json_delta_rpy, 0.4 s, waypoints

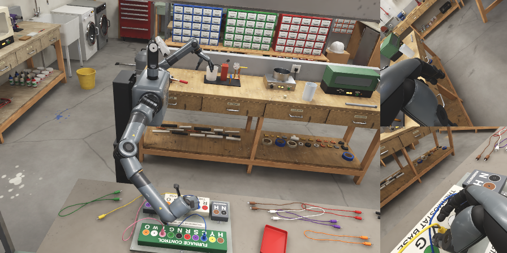R 307 -483 82, -42 59 -69, 89 41 -18, 10, tips 17 28 123, 25 65 124, 6 44 75, -13 40 67. L 332 635 359, 0 0 -100, -100 0 0, 96, tips 17 13 122, 29 -106 123, 6 -107 125, -18 -107 121. Base. Camera 338 -1538 1185, -3 85 -53, 99 8 8

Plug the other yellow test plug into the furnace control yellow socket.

{"right": {"position": {"x": 7.6, "y": -10.5, "z": 9.8}, "grip": 0.10, "thumb": {"thumb_x": 0.0, "thumb_y": 1.2, "thumb_z": 0.0}, "index": {"index_x": -0.3, "index_y": -0.3, "index_z": 0.0}, "middle": {"middle_x": 0.0, "middle_y": 0.1, "middle_z": 0.2}, "ring": {"ring_x": -0.2, "ring_y": 0.0, "ring_z": 0.2}}, "left": {"position": {"x": 0.0, "y": 0.0, "z": -0.1}}, "base": {"forward": -0.1, "left": 0.0, "turn_left": 0.0}}
